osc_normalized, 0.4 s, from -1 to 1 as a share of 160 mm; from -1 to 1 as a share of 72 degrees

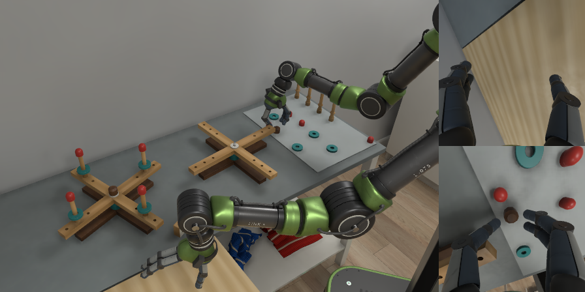R 568 -402 54, -12 -9 -99, -78 -61 15, 38, tips 0 -28 146, 12 27 147, -12 27 146. L 673 471 151, 49 20 -85, -78 -33 -53, 126, tips 0 75 145, 12 -74 147, -12 -74 147. Base. Camera 398 1017 1033, 22 -76 -62, -96 -29 1

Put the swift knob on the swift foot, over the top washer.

[0.000, -0.002, -0.118, 0.000, 0.000, 0.000, 0.40, 0.000, 0.000, 0.000, 0.000, 0.000, 0.000, 0.000, 0.000, 0.000, 0.000, 0.000, 0.000, 0.000, 0.000, 0.000, -1.00, 0.000, 0.000, 0.000, 0.000, 0.000, 0.000, 0.000, 0.000, 0.000, 0.000, 0.000, 0.000]
